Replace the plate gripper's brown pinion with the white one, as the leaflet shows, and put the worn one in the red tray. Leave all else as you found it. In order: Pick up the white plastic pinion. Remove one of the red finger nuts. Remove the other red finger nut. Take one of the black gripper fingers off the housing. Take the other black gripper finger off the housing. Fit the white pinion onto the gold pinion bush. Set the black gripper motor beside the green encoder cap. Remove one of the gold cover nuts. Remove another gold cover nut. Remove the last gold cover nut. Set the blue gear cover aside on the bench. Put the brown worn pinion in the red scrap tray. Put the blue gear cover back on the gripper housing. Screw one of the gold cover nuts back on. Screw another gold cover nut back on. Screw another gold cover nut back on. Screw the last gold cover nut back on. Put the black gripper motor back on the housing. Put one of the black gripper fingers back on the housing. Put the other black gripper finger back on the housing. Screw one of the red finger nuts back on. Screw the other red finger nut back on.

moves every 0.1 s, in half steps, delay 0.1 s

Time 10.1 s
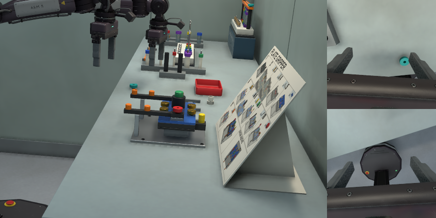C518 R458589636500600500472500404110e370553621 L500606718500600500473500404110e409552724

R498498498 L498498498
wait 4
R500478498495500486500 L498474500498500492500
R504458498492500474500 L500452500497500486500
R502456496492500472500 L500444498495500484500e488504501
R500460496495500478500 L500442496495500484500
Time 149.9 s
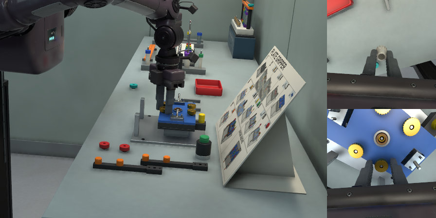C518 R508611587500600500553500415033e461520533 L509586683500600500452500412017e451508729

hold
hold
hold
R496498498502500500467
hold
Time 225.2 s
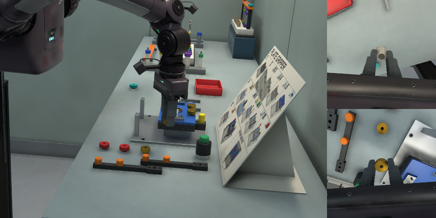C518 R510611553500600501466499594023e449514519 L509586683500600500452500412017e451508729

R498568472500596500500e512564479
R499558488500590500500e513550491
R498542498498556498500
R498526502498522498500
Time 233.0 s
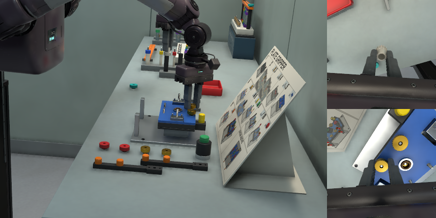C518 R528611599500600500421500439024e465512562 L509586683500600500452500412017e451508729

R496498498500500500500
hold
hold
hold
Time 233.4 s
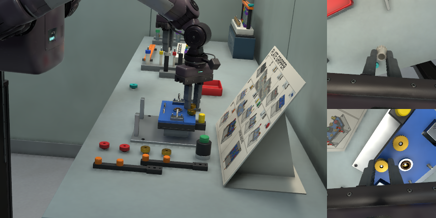C518 R528611599500600500421500438024e465512562 L509586683500600500452500412017e451508729

R496498498500500500500
hold
hold
hold
R496498498500500500514
R496498498500500500509
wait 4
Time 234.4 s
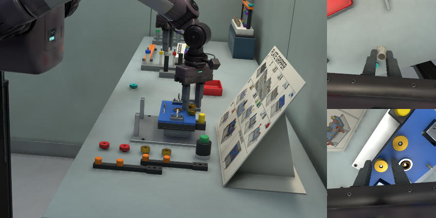C518 R528611599500600500421500438037e465512562 L509586683500600500452500412017e451508729

hold
R498500500500532500500
R498498502502576500500
R498498500502602500500
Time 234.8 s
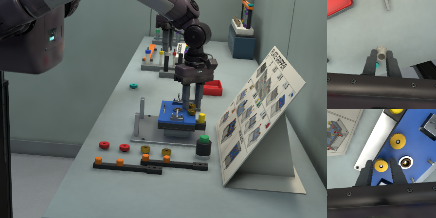C518 R528611599500600500412500453033e465513561 L509586683500600500452500412017e451508729

R496500498500608500500
R496500498500608500500
R496498500500608500500
R498498498500610500500
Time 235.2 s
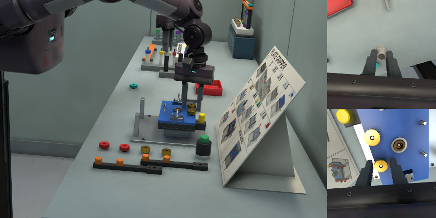C518 R528611599500600501406500533033e468518557 L509586683500600500452500412017e451508729

R496498498498610500500
R496500498498608500500e506516504
R498500500500608500500e501500510
R496498500500608500500e499498508
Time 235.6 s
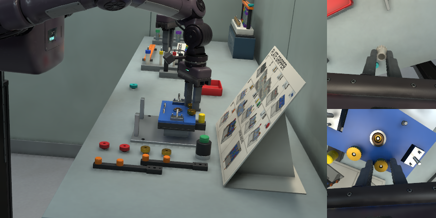C518 R528611599500600500461500592033e469523556 L509586683500600500452500412017e451508729

R496498498500608500500e502504504
R498498498500608500500e502506504
R498498498500610500500e502504506
R496500500500610500500e502504506
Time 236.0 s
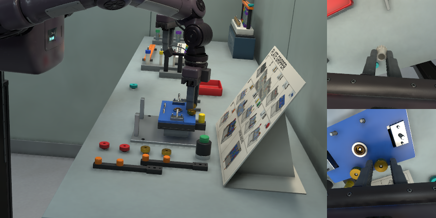C518 R528611599500600500542500591033e469523556 L509586683500600500452500412017e451508729

R496498500500608500500e502502506
R496498498500608500500e502500506
R496498498500608500500e502506502
R498500498500608500500e504508506
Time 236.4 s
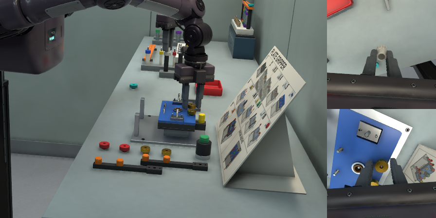C518 R528611599500600500596500529033e469522556 L509586683500600500452500412017e451508729

R498500498500610500500e501502508
R496498498500610500500e501500508
R496498500500608500500e502502506
R496498498500608500500e502504506
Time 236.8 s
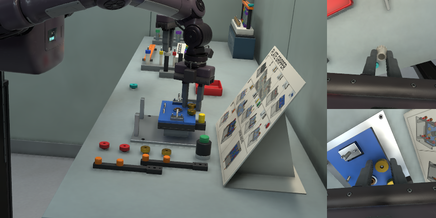C518 R528611599500600500586500449033e469523556 L509586683500600500452500412017e451508729

R496500498500608500500e502506504
R496500498500580500500e501502508
R498498498500536500500
hold
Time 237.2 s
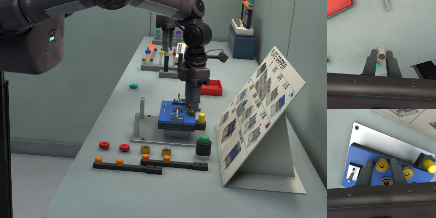C518 R528611599500600500536500407033e469523556 L509586683500600500452500412017e451508729

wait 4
R496500498
hold
R496498498
hold
hold
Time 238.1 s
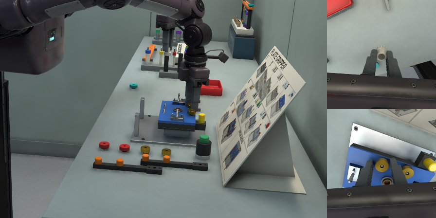C518 R528611599500600500535500406033e469523556 L509586683500600500452500412017e451508729

R496498498500500500467
hold
hold
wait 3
R498500500502490500500
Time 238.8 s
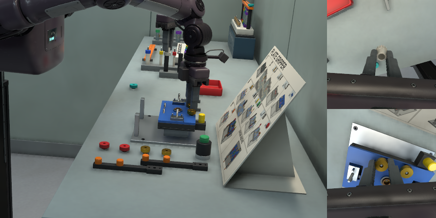C518 R528611599500600500535500406023e469522556 L509586683500600500452500412017e451508729

R498500500502450500500
R498500500500410500500
R498500500500394498500e493474518
R496500500500392498500
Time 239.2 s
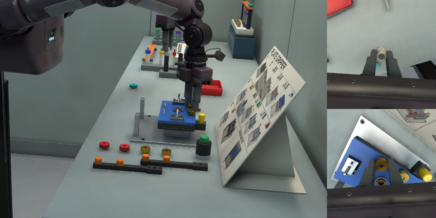C518 R528611599500600500566500425023e468521557 L509586683500600500452500412017e451508729

R496500500500390500500
R496500500500390500500e499494512
R496500500500392500500e502502506
R496500500500392500500e504506504
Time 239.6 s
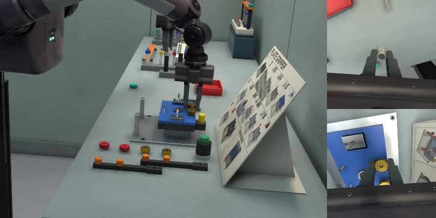C518 R528611599500600500600500499023e467515559 L509586683500600500452500412017e451508729

R496500500500390500500e504508504
R494500500500390500500e504508504
R494500500500392500500e502504504
R494500500500392500500e502502506
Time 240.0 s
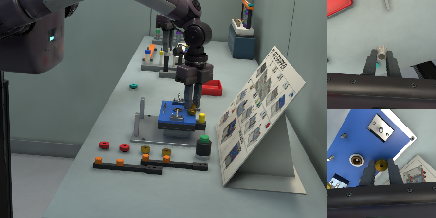C518 R528611599500600500568500574023e467516559 L509586683500600500452500412017e451508729

R494500500500392500500e502502506
R494500500500392500500e502506504
R494500500500390500500e502506504
R494500498500390500500e502502506
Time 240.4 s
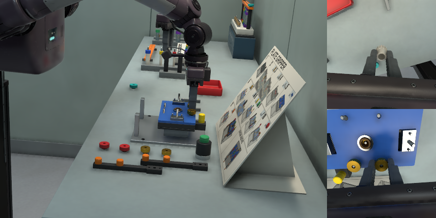C518 R529611599500600500492500600023e466515559 L509586683500600500452500412017e451508729

R494500498500392500500e504504504
R494500498500392500500e504506504
R494498498500392500500e504506504
R494498498500392500500e504506504
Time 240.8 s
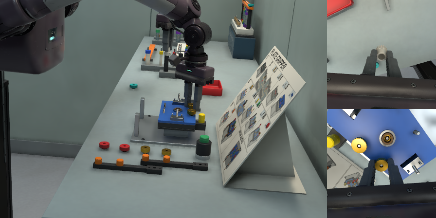C518 R528611599500600500420500560023e466515559 L509586683500600500452500412017e451508729

R494498498500392500500e504506506
R494498498500392500500e504508506
R496498496500392500500
R496498496500402500500
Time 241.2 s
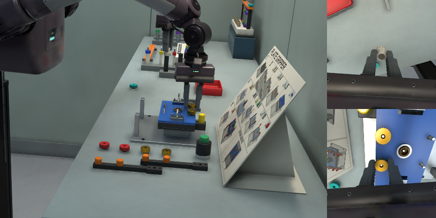C518 R528611599500600500402500482023e466515559 L509586683500600500452500412017e451508729

R496498496500442500500
R496498498500480500500
hold
hold
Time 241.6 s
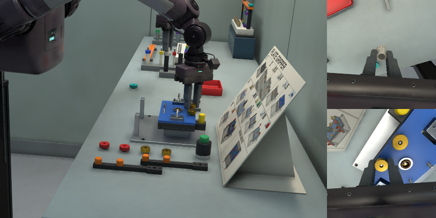C518 R528611599500600500421500439023e465512561 L509586683500600500452500412017e451508729

R496498498500502500515
R496498496500502500510
hold
hold
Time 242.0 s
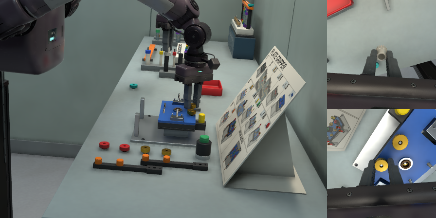C518 R528611599500600501421500439023e465512561 L509586683500600500452500412017e451508729

hold
hold
R498500500500510500500
R498500500500550500500
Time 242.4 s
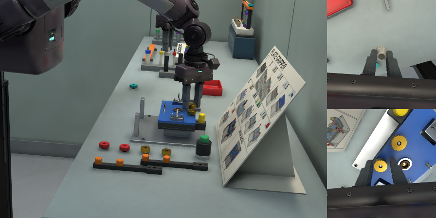C518 R528611598500600500420500440033e465512561 L509586683500600500452500412017e451508729

R498498500500590500500
R498500498500606500500
R498500498500610500500
R496498498500610500500
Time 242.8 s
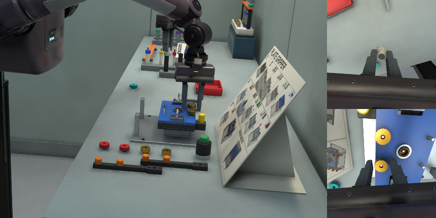C518 R528611599500600500400500503033e467516558 L509586683500600500452500412017e451508729

R496498498500608500500
R496500498500608500500
R496500498500608500500e508518503
R498498498500608500500e503504508
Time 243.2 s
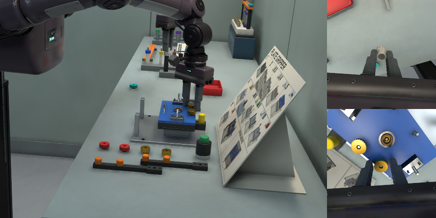C518 R528611599500600500435500576033e469523555 L509586683500600500452500412017e451508729

R496498500500608500500e501500508
R496498500500610500500e501500508
R498498498500608500500e503504508
R498498498500608500500e504506506
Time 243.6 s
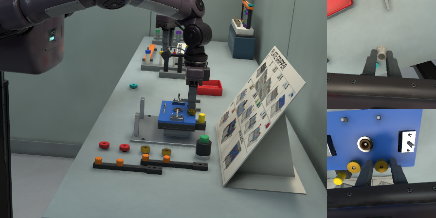C518 R528611599500600500513500599033e469522555 L509586683500600500452500412017e451508729

R496500498500608500500e502506504
R496500498500610500500e502504506
R496498498500610500500e501500508
R496498500500608500500e501500508
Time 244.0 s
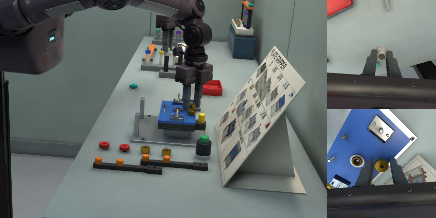C518 R528611599500600500582500557033e469523555 L509586683500600500452500412017e451508729

R496498500500608500500e504506506
R498498498500610500500e503506508
R498500498500610500500e501502508
R496500498500608500500e502502506
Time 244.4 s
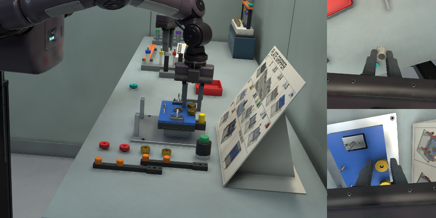C518 R528611599500600500597500477033e469523555 L509586683500600500452500412017e451508729

R496498498500608500500e502504506
R496498498500608500500e502504506
R496498500502598500500
R498498500502558500500e504508504
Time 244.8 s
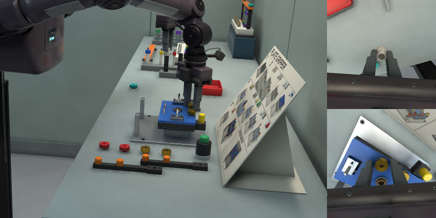C518 R528611599500600500550500413033e469523556 L509586683500600500452500412017e451508729

R498500496500520500500
hold
hold
R496500498500498500467
hold
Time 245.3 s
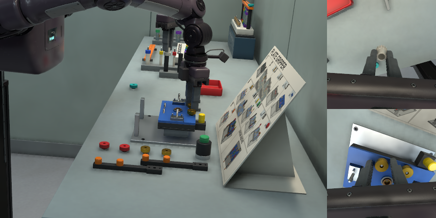C518 R528611599500600500534500406033e469523555 L509586683500600500452500412017e451508729

hold
hold
hold
hold
R496498498500490500500
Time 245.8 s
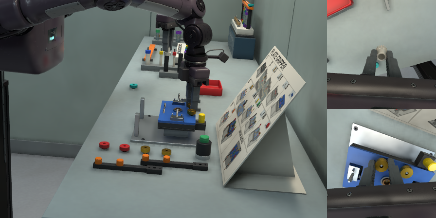C518 R528611599500600500535500406024e469523555 L509586683500600500452500412017e451508729

R496498498500450500500
R496498500500410500500
R496498500500394500500
R496498500500392500500e493476519
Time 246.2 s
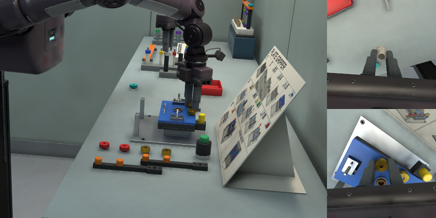C518 R528611599500600500566500425024e469521556 L509586683500600500452500412017e451508729

R496498500500392500500
R496498500500390500500
R496498500500390500500e497492512
R494498500500390500500e502504504
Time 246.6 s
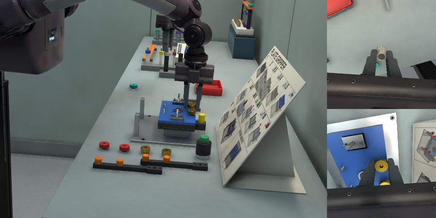C518 R528611599500600500600500499024e467516559 L509586683500600500452500412017e451508729

R494498500500392500500e502504504
R494498500500392500500e502504506
R494498500500392500500e502504506
R494498500500392500500e504506504
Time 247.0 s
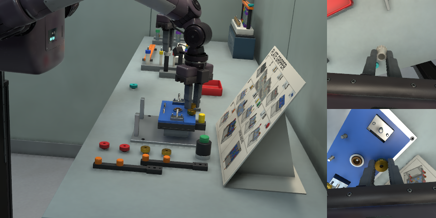C518 R528611599500600500568500573024e466515559 L509586683500600500452500412017e451508729

R494498500500390500500e504506504
R494498500500390500500
R494498500500392500500e502502506
R494498498500392500500e504510500
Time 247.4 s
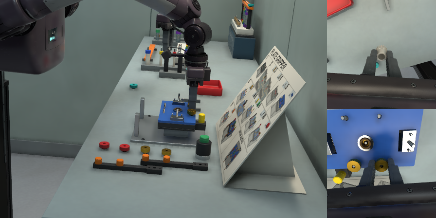C518 R528611599500600500491500600024e466514560 L509586683500600500452500412017e451508729

R494498498500392500500e504508502
R494498498500392500500e504508504
R494498498500392500500e504506506
R494498498500392500500e501502508
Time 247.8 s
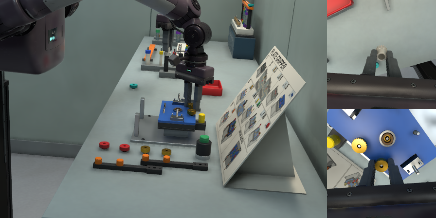C518 R528611599500600500420500561024e466515559 L509586683500600500452500412017e451508729

R494498498500390500500e503502508
R494498498500390500500e504504506
R494498498500392500500
R494498498500402500500
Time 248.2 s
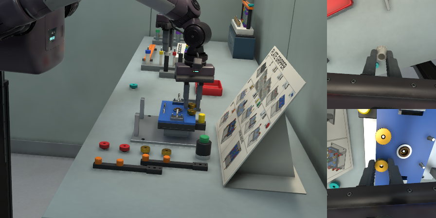C518 R528611599500600500402500481024e466514559 L509586683500600500452500412017e451508729

R496498498500442500500
hold
R496498498500498500500
hold
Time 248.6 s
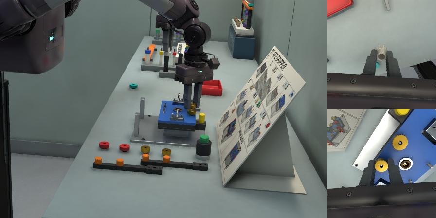C518 R528611599500600500421500439024e465512561 L509586683500600500452500412017e451508729

R496498498500500500514
R496498498500502500509
hold
R496498498500500500500
R496498498500510500500
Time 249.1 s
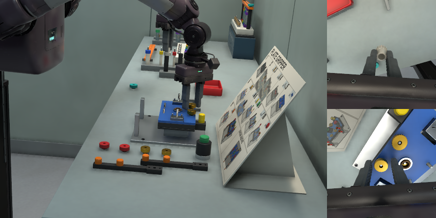C518 R528611599500600500420500439038e465512561 L509586683500600500452500412017e451508729

R498498498500550500500
R498500500500590500500
R498500498500606500500
R496500498500608500500
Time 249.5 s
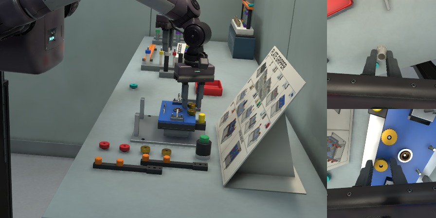C518 R528611599500600500402500482033e466514560 L509586683500600500452500412017e451508729

R496498498500610500500
R496498498500610500500
R498498498500608500500
R498500500500608500500e508520503
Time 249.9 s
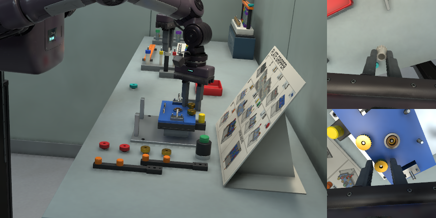C518 R528611599500600500421500561033e468520556 L509586683500600500452500412017e451508729

R496500498500608500500e504506506
R496498498500608500500e502502506
R496498498500608500500e502506504
R498498500500610500500e502506506
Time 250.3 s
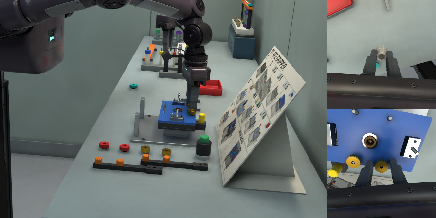C518 R528611599500600500492500600033e469522556 L509586683500600500452500412017e451508729

R498498500500610500500e502504506
R496498498500608500500e502502504
R496500498500608500500e502502506
R496500498500608500500e501500508
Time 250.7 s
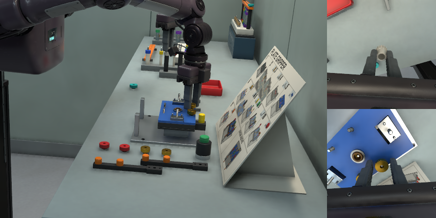C518 R528611599500600500568500573033e469522555 L509586683500600500452500412017e451508729

R498498500500610500500
R498498498500610500500e504506506
R496500496500608500500e501498510
R496498498500608500500e501500508
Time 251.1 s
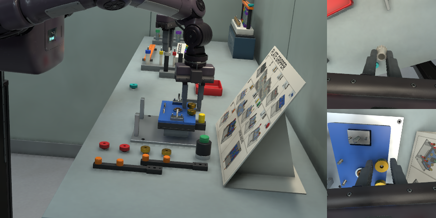C518 R528611599500600500600500498033e469523555 L509586683500600500452500412017e451508729

R496498500500608500500e503504508
R496498498500610500500e502502506
R496500498500610500500e502504506
R498498498500598500500e502506506
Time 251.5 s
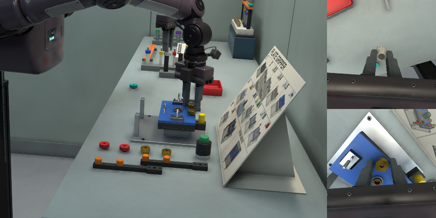C518 R528611599500600500566500424033e469522555 L509586683500600500452500412017e451508729

R498498500500558500500
hold
hold
R496498498502500500467
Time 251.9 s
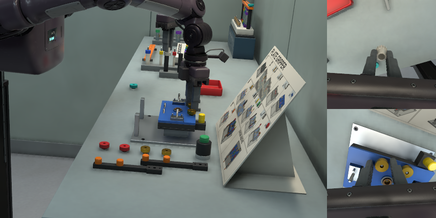C518 R528611599500600500535500406033e469523556 L509586683500600500452500412017e451508729

hold
hold
hold
hold
